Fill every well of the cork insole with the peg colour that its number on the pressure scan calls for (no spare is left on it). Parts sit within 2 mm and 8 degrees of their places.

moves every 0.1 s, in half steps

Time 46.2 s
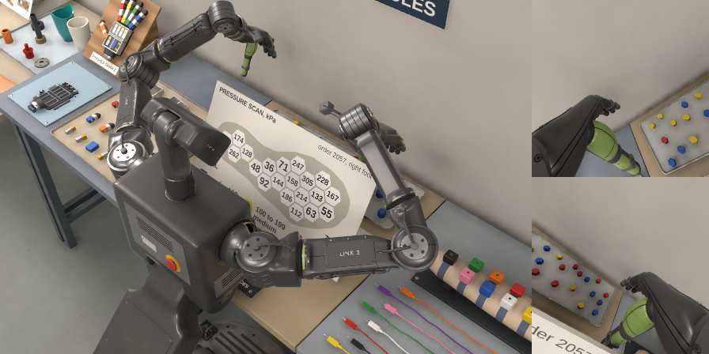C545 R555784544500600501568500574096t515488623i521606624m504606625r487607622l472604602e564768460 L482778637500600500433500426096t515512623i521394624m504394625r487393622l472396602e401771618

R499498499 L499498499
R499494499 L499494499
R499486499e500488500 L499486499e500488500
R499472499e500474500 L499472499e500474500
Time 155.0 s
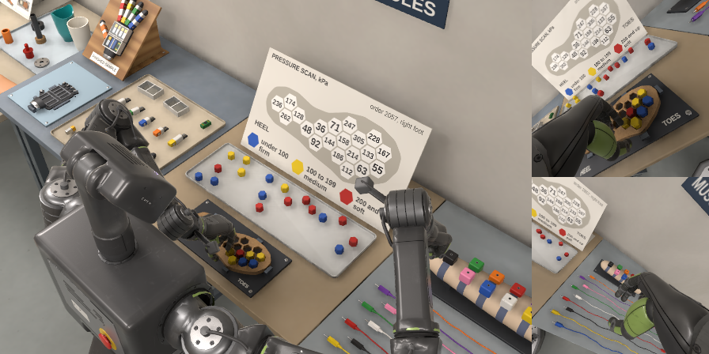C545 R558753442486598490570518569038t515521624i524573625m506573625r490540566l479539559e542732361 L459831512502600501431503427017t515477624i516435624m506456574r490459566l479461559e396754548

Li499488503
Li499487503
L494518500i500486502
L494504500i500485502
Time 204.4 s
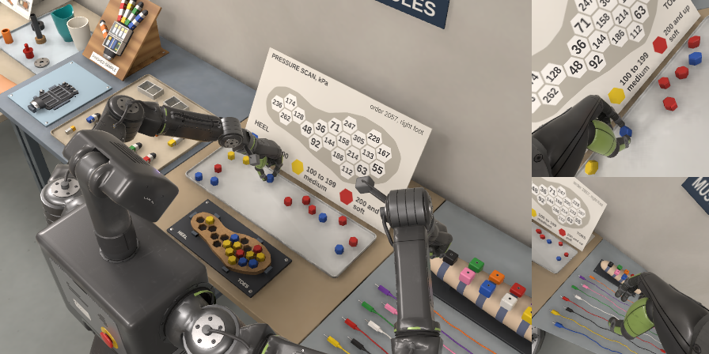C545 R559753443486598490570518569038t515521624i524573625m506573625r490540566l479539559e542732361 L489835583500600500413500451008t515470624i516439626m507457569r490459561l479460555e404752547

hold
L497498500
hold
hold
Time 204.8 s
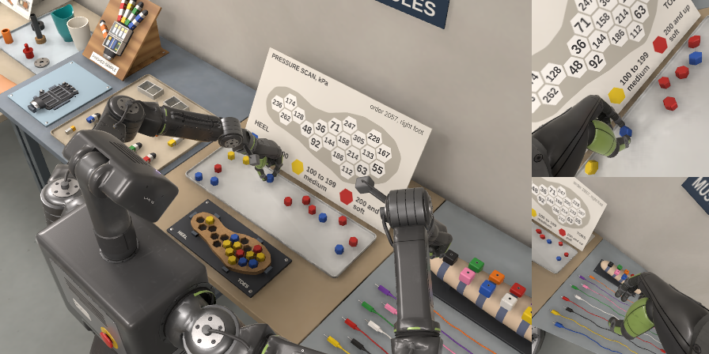C545 R559753443486598490570518569038t515521624i524573625m506573625r490540566l479539559e542732361 L489835583500600500413500451008t515470624i516439626m507457569r490459561l479460555e404752547

Lt501497499i500504498m500500499
Lt500499500i500501500m500500499
Lt500501500i500499500m500500501
Lt500503500i500496500m500500501
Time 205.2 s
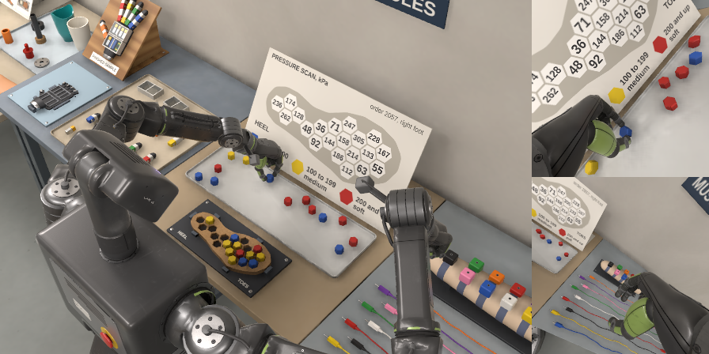C545 R559753443486598490570518569038t515521624i524573625m506573625r490540566l479539559e542732361 L489835583500600500413500451009t515471625i516438626m507457569r490459561l479460555e404752547

Lt500505500i500495500
Lt500508500i500489500m500500502r500500502l500500502
Lt500504500i500493500
Lm499500502r500500504l500500503
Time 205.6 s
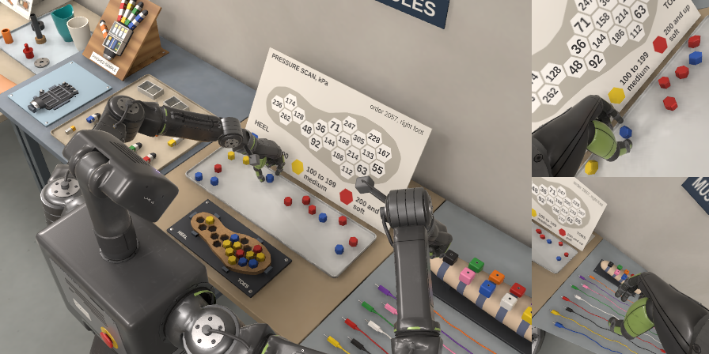C545 R559753443486598490570518569038t515521624i524573625m506573625r490540566l479539559e542732361 L489835583500600500413500451020t515478625i516429626m507457571r490459562l479460557e404752547

Lm499500503r500500502
Lr500500502l500500502
Lr500500502
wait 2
L499484499m500500501
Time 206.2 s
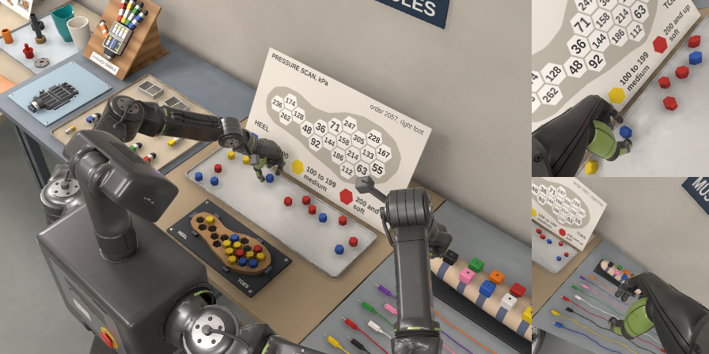C545 R559753443486598490570518569038t515521624i524573625m506573625r490540566l479539559e542732361 L488835583500600500413500451020t515478625i516429626m506457574r490460566l479460559e404752547

L496472499e497482503
L486474497500498500500e493476504
L473482496500494500500e479484505
L456490496500490500500e462488505
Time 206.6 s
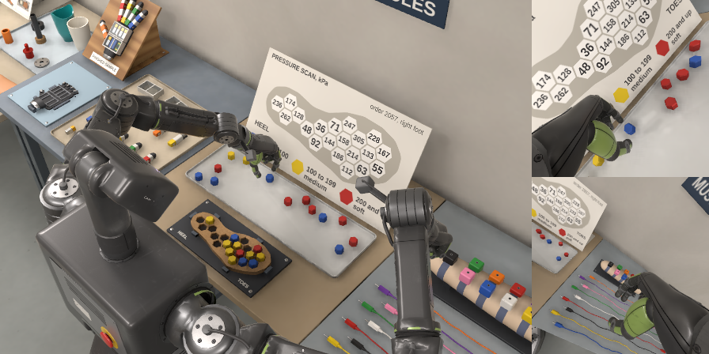C545 R559753443486598490570518569038t515521624i524573625m506573625r490540566l479539559e542732360 L486830582500600500414500449020t515477625i516429626m506457574r490460566l479460559e401747548

L438494498500488500500e451486505
L421496495499484501500e434490502
L414494494500482500500e428494499
L411500494500482500500
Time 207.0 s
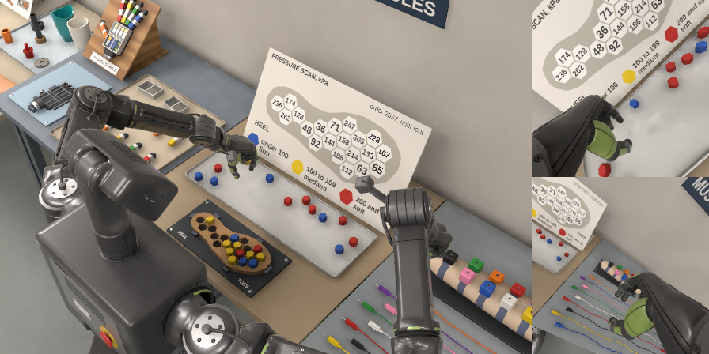C545 R558753443486598490570518569038t515521624i524573625m506573625r490540566l479539559e542731360 L468830582500600500421500438020t515477625i516429626m506457574r490460566l479460559e386745549

L412500495500482500500
L418502495499484501500
L432500495499486501500
L450504496500490500500
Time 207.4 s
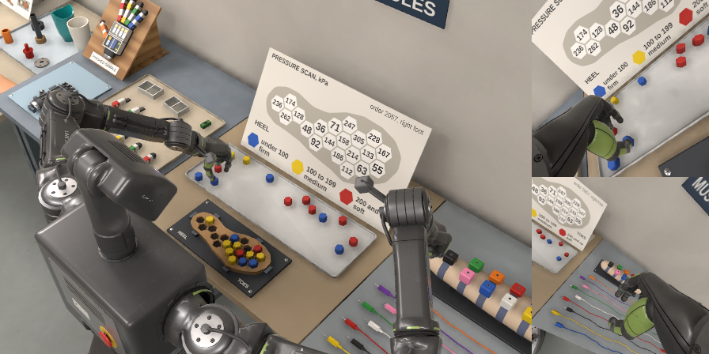C545 R558753443486598490570518569038t515521624i524573625m506573625r490540566l479539559e542731360 L453830581500600500428500430020t515477625i516429626m506457574r490460566l479460559e371745546

L469506498500494500500
L483504497
hold
hold
hold
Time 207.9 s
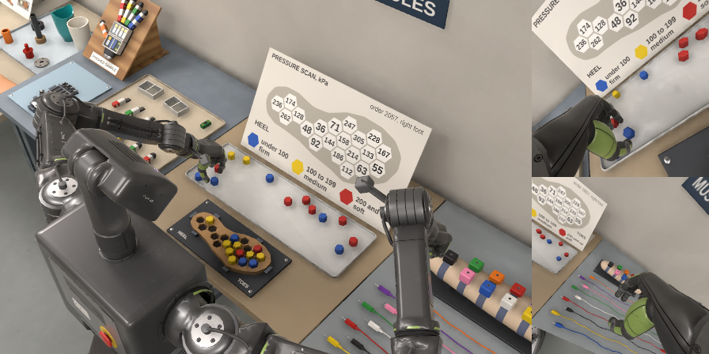C545 R558753443486598489570518569038t515521624i524573625m506573625r490540566l479539559e542731360 L449831581500600500430500428020t515477625i516429626m506457574r490460566l479460559e367746545

hold
hold
L501498499
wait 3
L497514497500498500500t500494500i499507500
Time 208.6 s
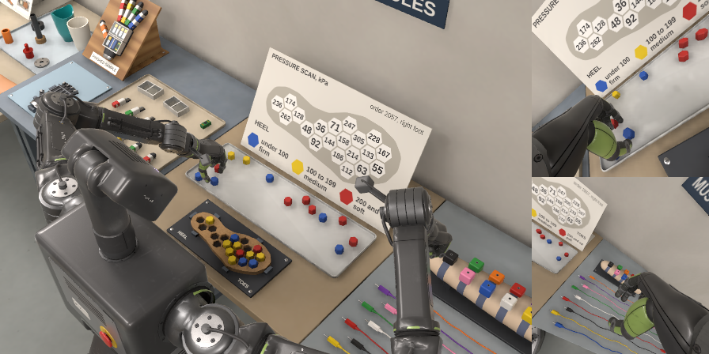C545 R558753443486598489570518569038t515521624i524573625m506573625r490540566l479539559e542731360 L449832581500600500430500428020t515477625i516429626m506457574r490460566l479460559e368746545

L496528499
L497522500i500507500
L500506500t500495500i501508500
Lt500496500i501507500
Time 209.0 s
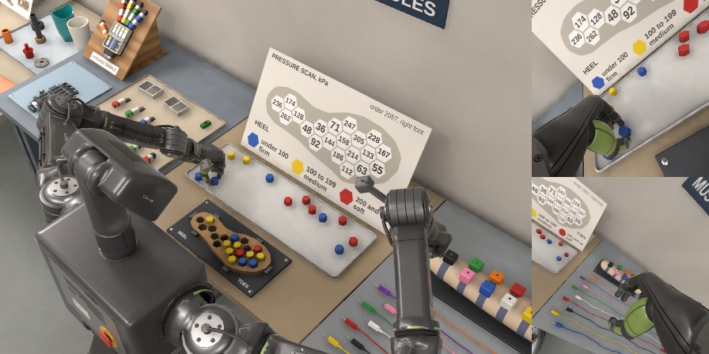C545 R558753443486598489570518569038t515521624i524573625m506573625r490540566l479539559e542731360 L449836581500600500431500428010t515471625i515437626m506457574r490460566l479460559e369748545

Lt500496500i501508500
Lt500497499i500505498m500500499r500500499
Lt500495498i500506497m500500497r500500497l500500498
hold
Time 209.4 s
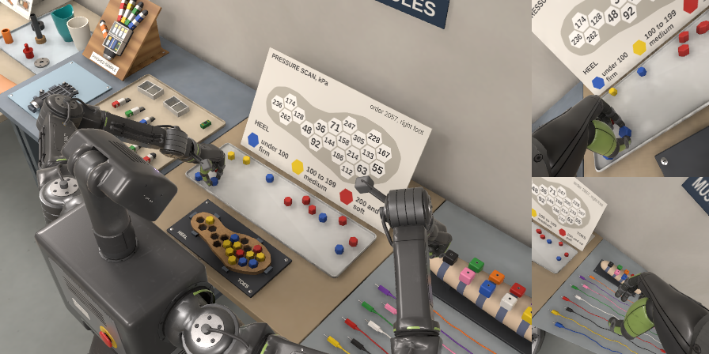C545 R558753443486598490570518569038t515521624i524573625m506573625r490540566l479539559e542731360 L449836581500600500431500428008t515471625i516440626m506457573r490460564l478460558e369748545

L499496499i501504499m500500497r500500497l501500497
L499484499t501495499m500500497r500500497
L500468497
L501460487
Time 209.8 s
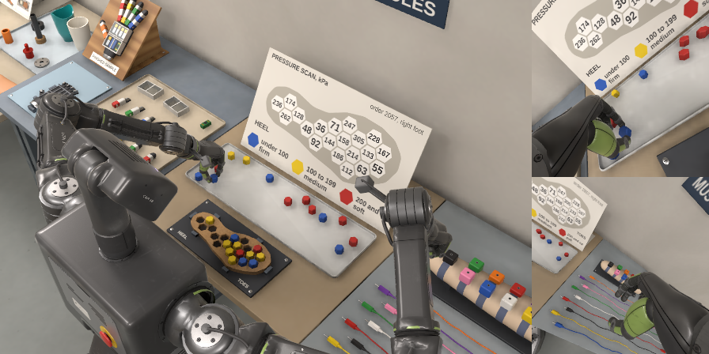C545 R558753443486598489570518569038t515521624i524573625m506573625r490540566l479539559e542731360 L449833581500600500431500428008t515471624i516440626m506456570r490460562l479460556e368747545

L504460473
L508468452
L512480433e497492500
L515492416
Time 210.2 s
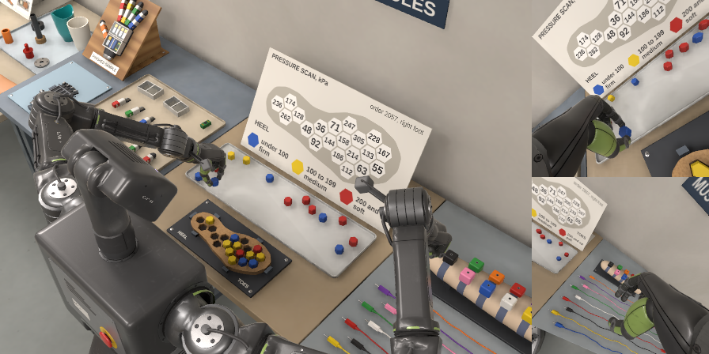C545 R558753443486598489570518569038t515521624i524573625m506573625r490540566l479539559e542732361 L451826571500600500431500428008t515471624i516440626m506456569r490460561l479460556e365745544

L517496408m500500499r499499499l500499499
L519498404
L519498404
L517500402
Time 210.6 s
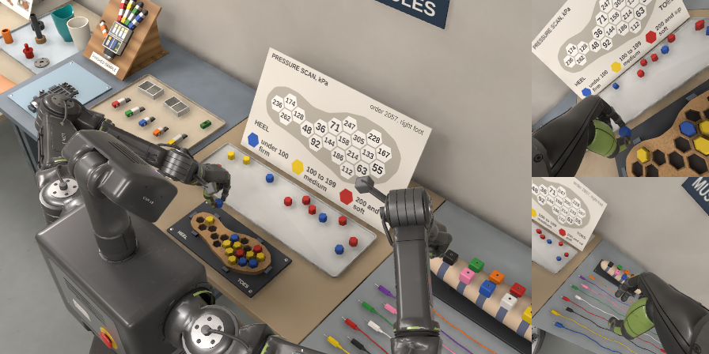C545 R558753443486598489570518569038t515521624i524573625m506573625r490540566l479539559e542732361 L456826548500600500431500428008t515471624i516440626m506456569r490459560l479459555e368747545

L517498405500500500500e545512511
L514500414
L512502425
L509506445
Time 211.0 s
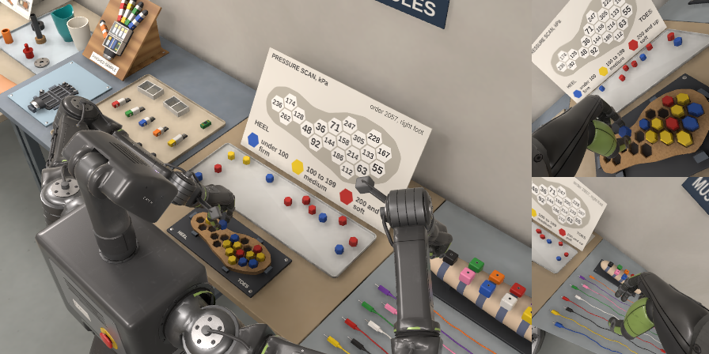C545 R559753443486598489570518569038t515521624i524573625m506573625r490540566l479539559e542732361 L459826531500600500431500428008t515471624i516440626m506456569r490459560l479459555e377751547

L505508466
L500514483
L497520494
L497520500
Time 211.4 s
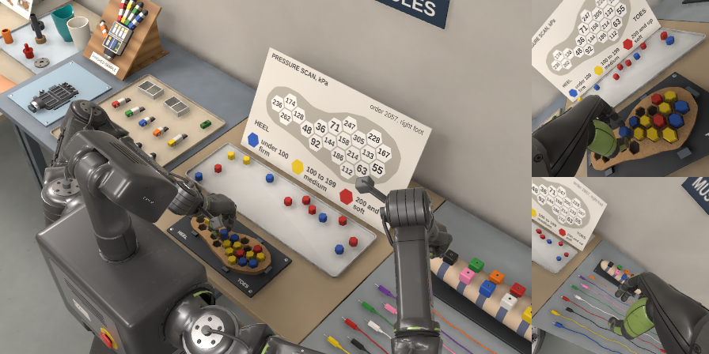C545 R559753443486598490570518569038t515521624i524573625m506573625r490540566l479539559e542732361 L460830527500600500431500428008t515471624i516440626m506456569r490459560l479459555e381754547

L499516499
L499510499
L497504500
hold
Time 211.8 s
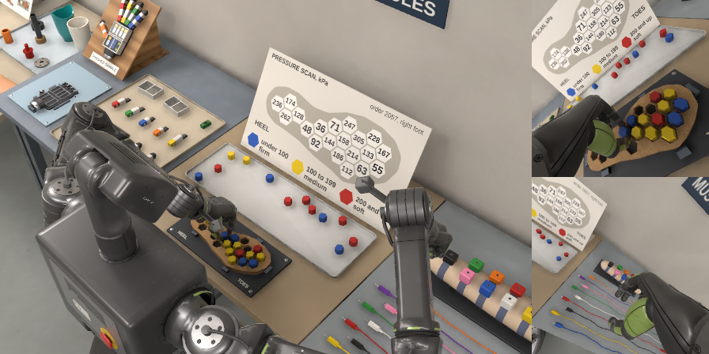C545 R559753443486598490570518569038t515521624i524573625m506573625r490540566l479539559e542732361 L460832528500600500431500428008t515471624i516439626m506456569r490459560l479459555e381755547

L499500499
hold
hold
L499500501500498500500t501497499i500503499
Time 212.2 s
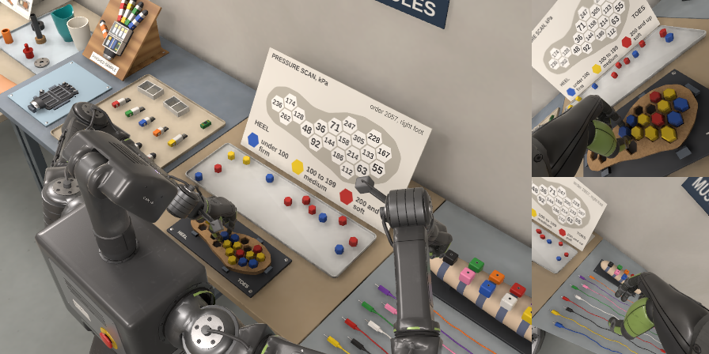C545 R558753443486598490570518569038t515521624i524573625m506573625r490540566l479539559e542732361 L460832528500600500431500427008t515471624i516439626m506456569r490459560l479459555e382755547

L499500501500496500500t500499500i500501500
L499500501500496500500t500501500i500499500
Lt500503500i500497500
Lt500505500i500495500
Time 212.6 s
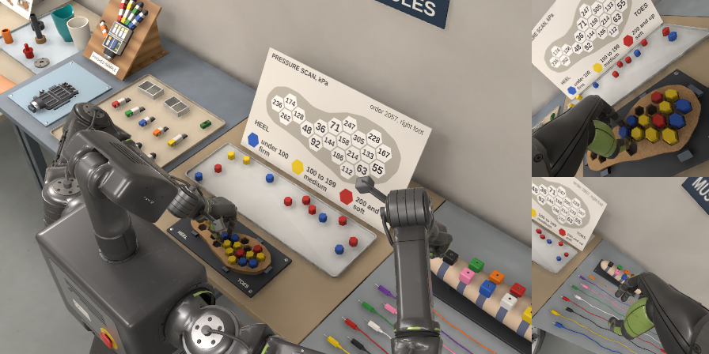C545 R559753443486598490570518569038t515521624i524573625m506573625r490540566l479539559e542732361 L460833528500600500433500426011t515473624i516438626m506456569r490459560l479459555e382756547

Lt500508500i499489499m500500502r500500502l500500502
Lt500504500i499492499m500501503
Lt500501500m500501503
Lm500500502r500500502l500500502
Lm500500502r500500502
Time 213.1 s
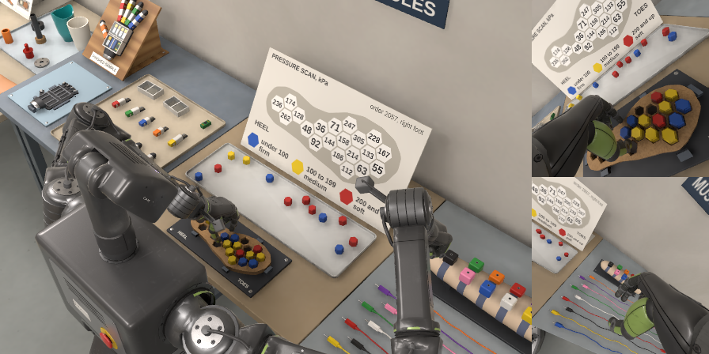C545 R559753443486598490570518569038t515521624i524573625m506573625r490540566l479539559e542732361 L460833528500600500433500426020t515478624i515429625m506457572r490459563l478460557e382756547

Lt500494500i500504500m500499503r500501503l501501503
L497500500
L496504499m500499501l501501501
Lt500496500i500504500e504496501
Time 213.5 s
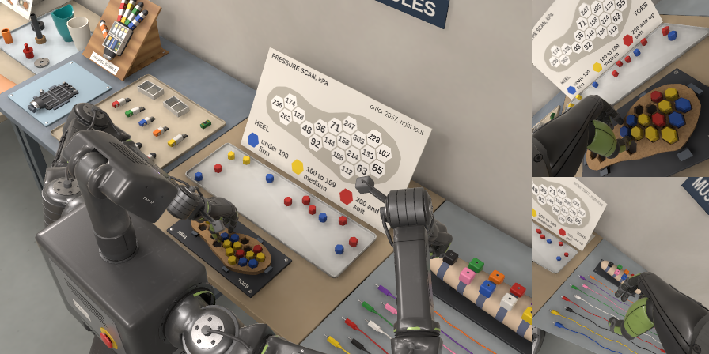C545 R559753443486598490570518569038t515521624i524573625m506573625r490540566l479539559e542732361 L459833528500600500433500426013t515472624i515432625m506456574r490460566l479461560e382756547

Lt500496500i500504500
Lt500496500i500504500
Lt500498500i500504500
Lt499501500i500504500
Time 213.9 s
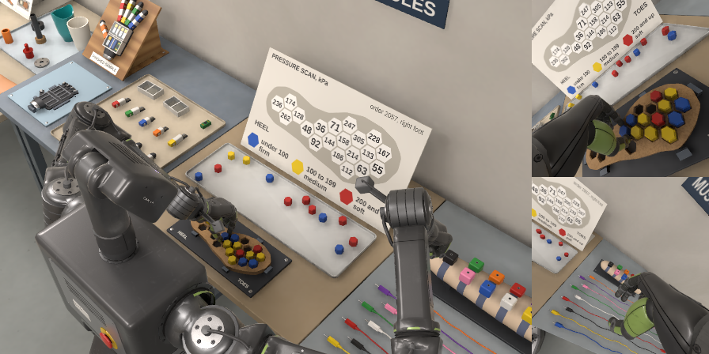C545 R558753443486598490570518569038t515521624i524573625m506573625r490540566l479539559e542732361 L459833528500600500433500426009t515470625i515436625m506456574r490460566l479461560e382755547

Lt500501500i501505500
Lt500496499i500502499
Lm500500499r500500499l500500499
L499496499t501494499m500500498l500500498
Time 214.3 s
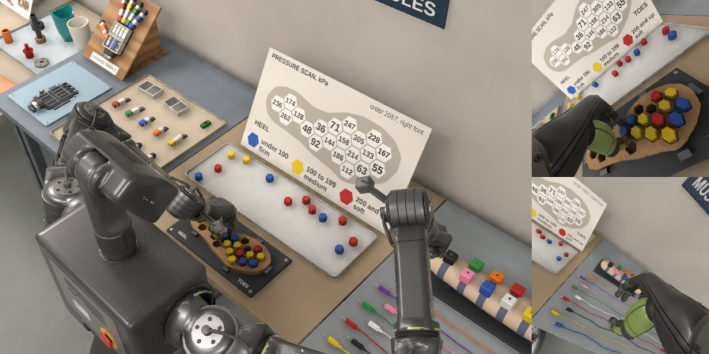C545 R559753443486598490570518569038t515521624i524573625m506573625r490540566l479539559e542732361 L459833528500600500433500426008t515470625i515437625m506456574r490460565l479461559e382755547

L499492499t500496499r500500498
L500490500i500502500m500500498
L499490501i500503500
hold
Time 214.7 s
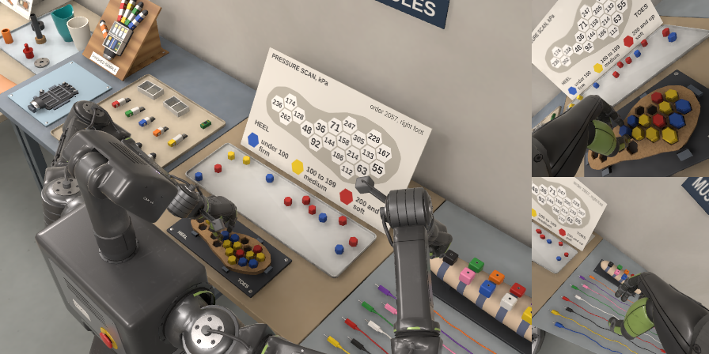C545 R559753443486598490570518569038t515521624i524573625m506573625r490540566l479539559e542732361 L460832528500600500433500426008t515469624i515437626m506456572r490460564l479461558e382755547

L497496500
hold
hold
L499490499t501496500i501504499r500499499
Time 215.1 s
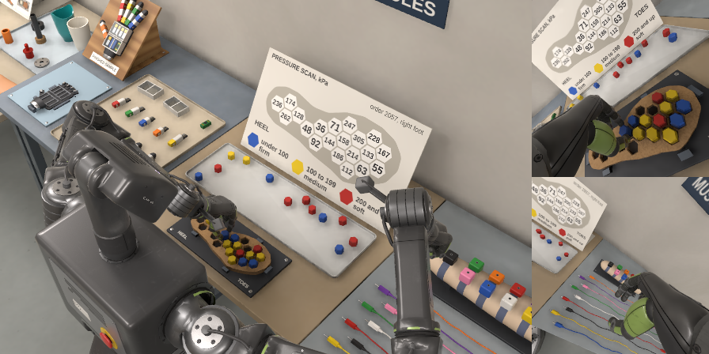C545 R559753443486598490570518569038t515521624i524573625m506573625r490540566l479539559e542732361 L460832528500600500433500426007t515469624i515437626m506456571r490460564l479461558e382755547

L499484499t501495499i501505498m500500499l500500499
L499480499m500500498r500499498l500499498
L499480501
L496484513i500505499m500500498r500500498
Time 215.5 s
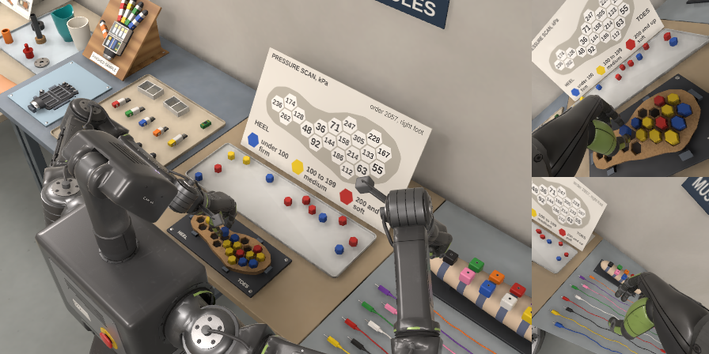C545 R559753443486598490570518569038t515521624i524573625m506573625r490540566l479539559e542732361 L460828528500600500433500426007t515469625i516437625m506456570r490459562l478460556e381753547

L492490526t500495499l501500499
L489494545
L485496564
L481498582e457480492
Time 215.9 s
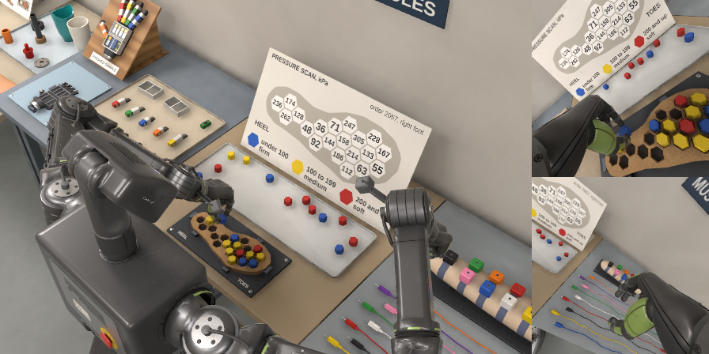C545 R559753443486598490570518569038t515521624i524573625m506573625r490540566l479539559e542732361 L457827540500600500433500426007t515469625i515437625m507456569r490459561l479460555e375750547

L480498589500502500500e460478492
L480498595e466482492
L480498595e476486493
L480498595e480488495
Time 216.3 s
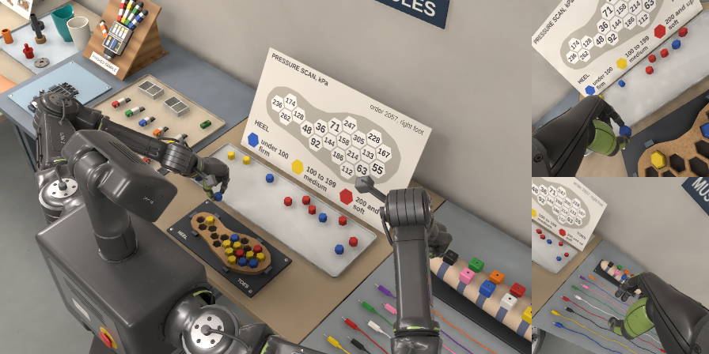C545 R558753443486598490570518569038t515521624i524573625m506573625r490540566l479539559e542732361 L453827561499600500432499427007t515469625i515437625m507456569r490459561l479460555e367746545

L480498592501502499500e491490497
L481500582
L485502572
L488506552
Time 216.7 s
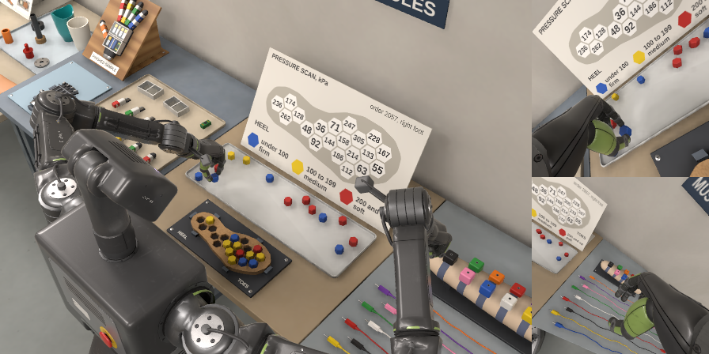C545 R558753443486598489570518569038t515521624i524573625m506573625r490540566l479539559e542731361 L450828578500600500431500427007t515469625i515437625m507456569r490459561l479460555e366744545

L492510534
L495520514
L497526503
L500524497
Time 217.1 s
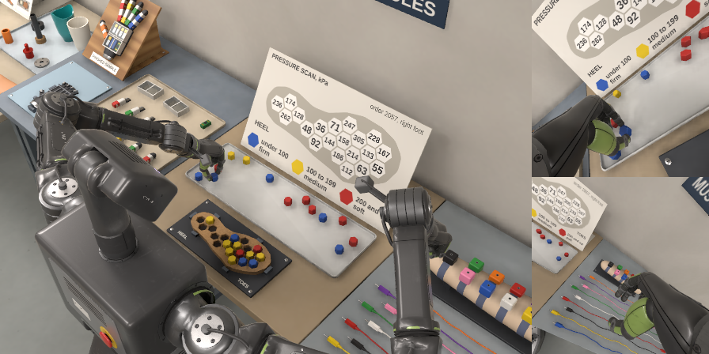C545 R558753443486598489570518569038t515521624i524573625m506573625r490540566l479539559e542731361 L449832581500600500431500427007t515469625i515437625m507456569r490459561l479460555e368746545

L500518497
L499510499
L499506499
L499502499
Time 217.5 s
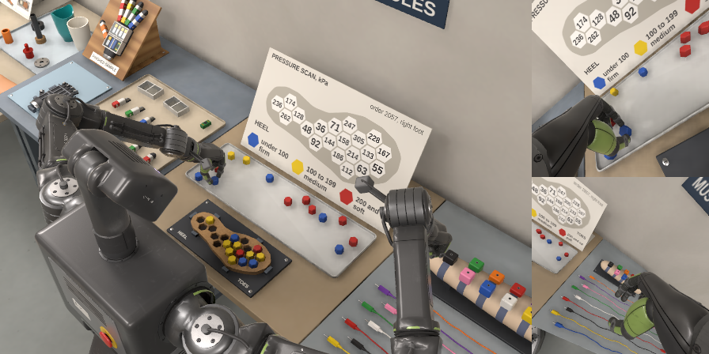C545 R558753443486598489570518569038t515521624i524573625m506573625r490540566l479539559e542731361 L449835581500600500431500427007t515469625i515437625m507456569r490459561l479460555e369748545

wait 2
Lt500497499i500502499
Lt500501500i500501500
Lt500502500i500498500
Lt500504500i500496500
Lt500508500i500491500m500500501r500500501l500500501
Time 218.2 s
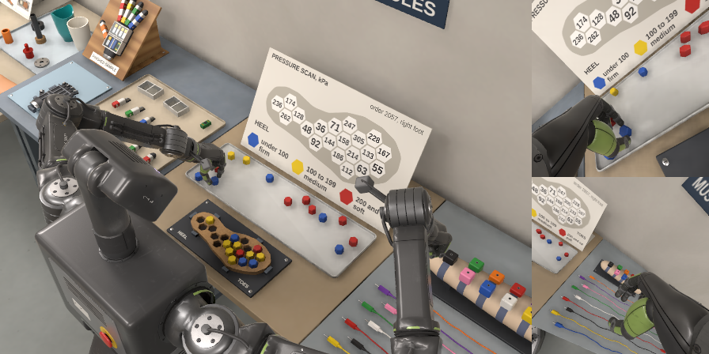C545 R558753443486598489570518569038t515521624i524573625m506573625r490540566l479539559e542731361 L449835581500600500431500427012t515472625i515435625m507456569r490459561l479460555e369748545

Li500494500m500500502r500500502l500500502
Lt500504500r500500503
Lm500500502l500500502
Lm500500502r500500502l500500502
Lm500500502r500500502
Lm500500502
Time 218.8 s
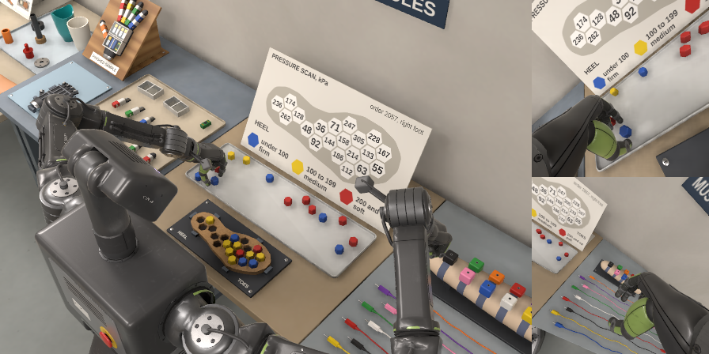C545 R558753443486598489570518569038t515521624i524573625m506573625r490540566l479539559e542731361 L449835581500600500431500427020t515477625i515429625m507456573r490459565l478460559e369748545

Ll500501501
Lm500500502r500500501
L499490499l501501501
L499478499
L496472499500498500500
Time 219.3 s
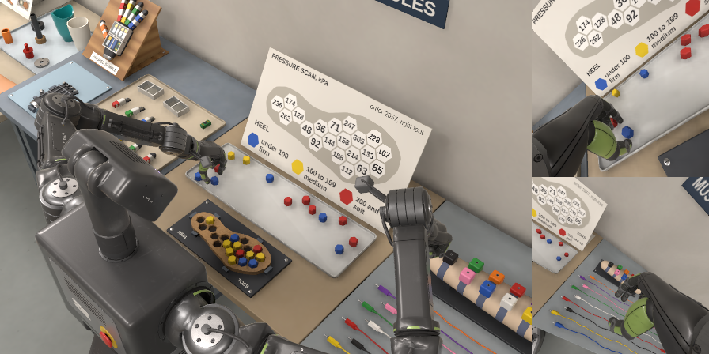C545 R558753443486598489570518569038t515521624i524573625m506573625r490540566l479539559e542731361 L449832581500600500431500427020t515477625i515429625m507456574r490459566l479461560e368747545

L490478502500494500500
L480486506500488500500
L469492512500480500500
L463498515500474500500
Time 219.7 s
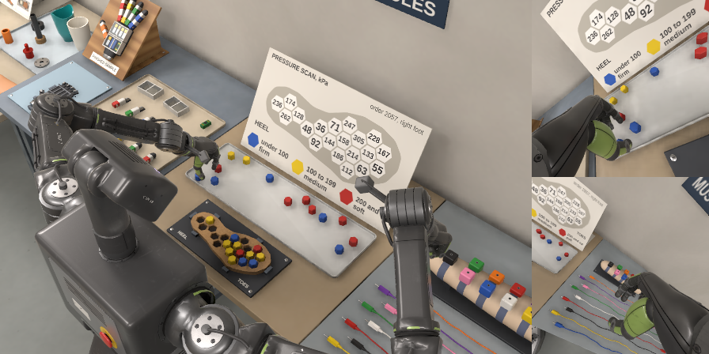C545 R558753443486598489570518569038t515521624i524573625m506573625r490540566l479539559e542731361 L444830583500600500440500420020t515477625i515429625m507456574r490459566l479461560e365746544

L461500515500474500500
L466502512500478500500
L476506507500484500500
L484506504500490500500
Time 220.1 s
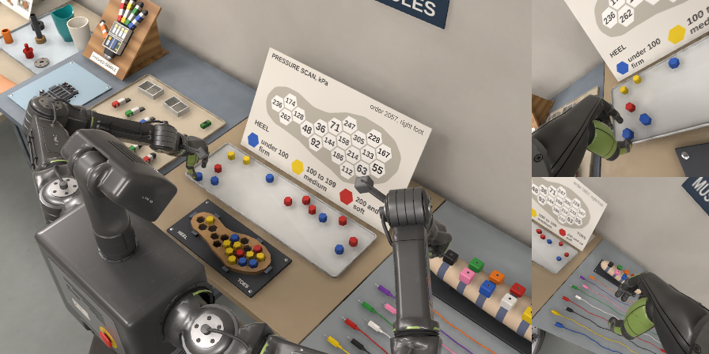C545 R558753443486598489570518569038t515521624i524573625m506573625r490540566l479539559e542731361 L438831586500600500453500412020t515477625i515429625m507456574r490459566l479461560e362747543

hold
hold
hold
L500514497t500494500i500505500e510502504
L499528499500502500500e514506505
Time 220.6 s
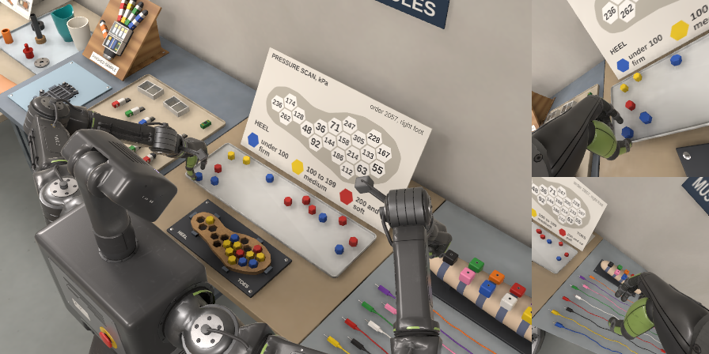C545 R558753443486598489570518569038t515521624i524573625m506573625r490540566l479539559e542732361 L437834586500600500453500411016t515475625i515432625m507456574r490459566l479461560e362747543

L500520500t500494500i500505500e514504505
Lt500495500i500505500
Lt500495500i500505500
Lt500500499i500505500
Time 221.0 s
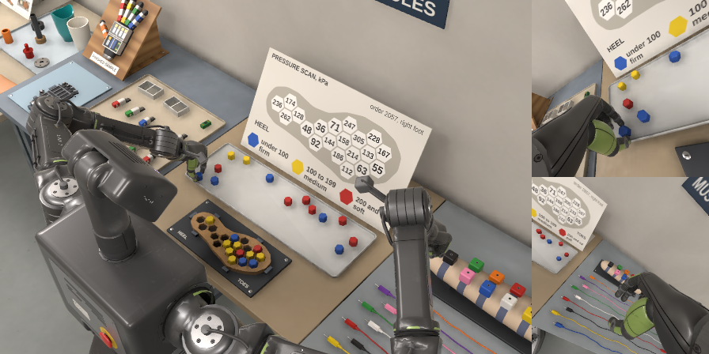C545 R558753443486598489570518569038t515521624i524573625m506573625r490540566l479539559e542732361 L437836586500600500453500412009t515471625i515437626m507456574r490459566l479461560e363747543

Li500505500
Lt500494499i500503499m500500499
Lt501491499i501503499m500500497r500500498l500500498
L499496499r500500497l500500497
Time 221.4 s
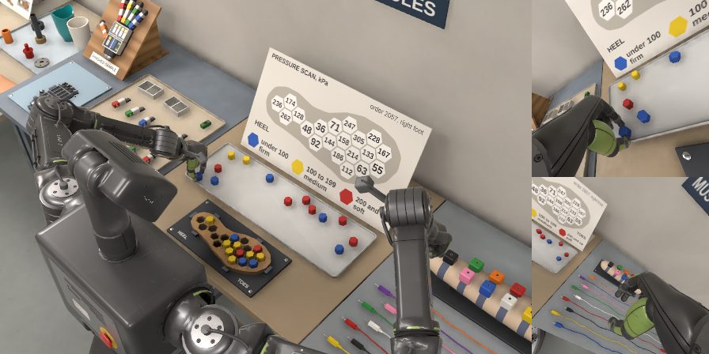C545 R558753443486598489570518569038t515521624i524573625m506573625r490540566l479539559e542732361 L437836586500600500453500412008t515470625i516439626m507456573r490459565l479461559e363747543

L499484499t501492498m500500497
L500470497i500504499m500500497r500500497l500500498
L504462484500502500500t500495499m500500497l500499498
L508462469500504500500
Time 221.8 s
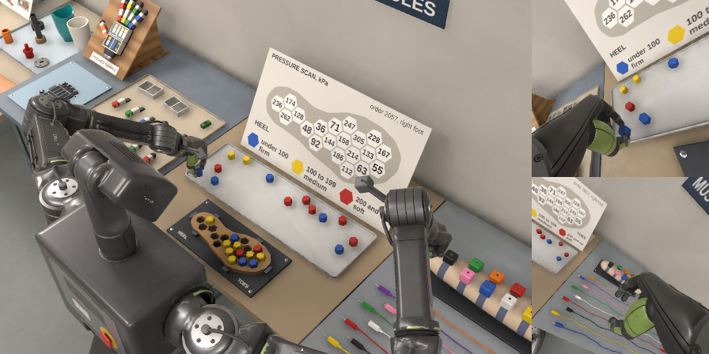C545 R558753443486598489570518569038t515521624i524573625m506573625r490540566l479539559e542732361 L438830584500600500452500412007t515469625i515437626m507456569r490460562l479460556e361746543

L518468447500506500500
L526480428500510500500
L533490409500512500500
L538496398500512500500
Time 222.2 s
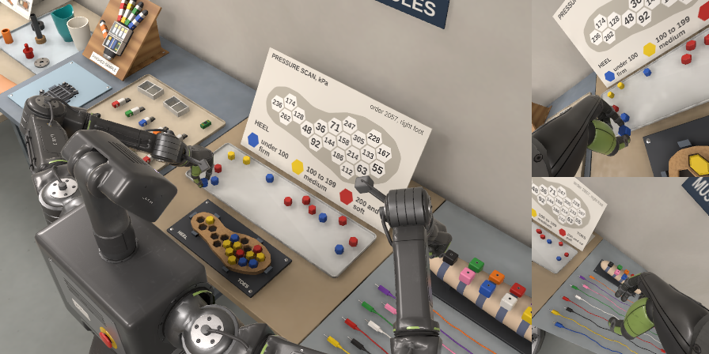C545 R558753443486598489570518569038t515521624i524573625m506573625r490540566l479539559e542732361 L444826567500600500446500416007t515469625i515437626m507456569r490460561l479460555e360746542

L538498395500514500500e528506511
L538498395500514500500e537506514
L538498395500514500500e545506516
L537500396499514501500
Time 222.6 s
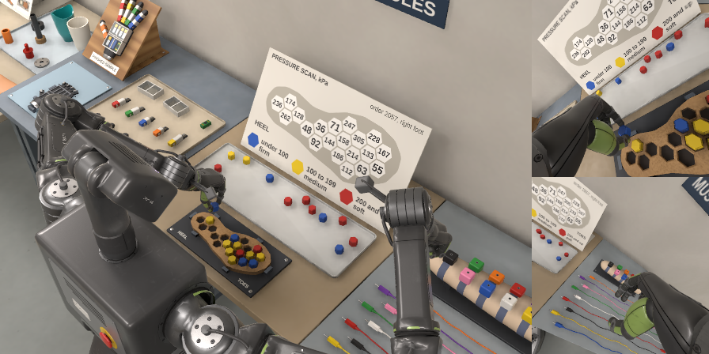C545 R558753443486598489570518569038t515521624i524573625m506573625r490540566l479539559e542732361 L452826547500600501438501421007t515469625i515437626m507456569r490460561l479460555e368747545

L533500406499512501500
L529502419499510499500
L520506439499508499500
L512508462500506500500
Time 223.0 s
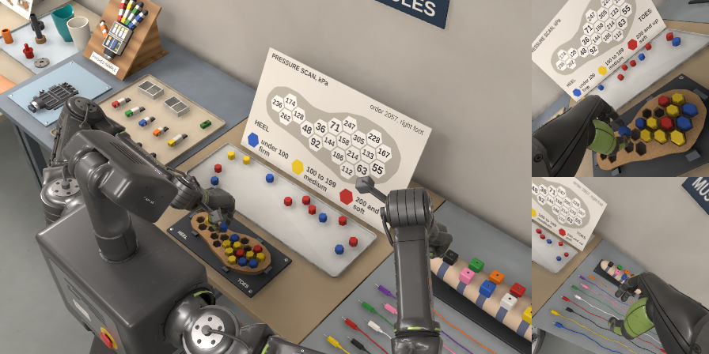C545 R559753443486598490570518569038t515521624i524573625m506573625r490540566l479539559e542732361 L459827529500600500432500427007t515469625i515437626m507456569r490460561l479460555e379752547

L504514482
L500520494e513506501
L497520500
L500514500
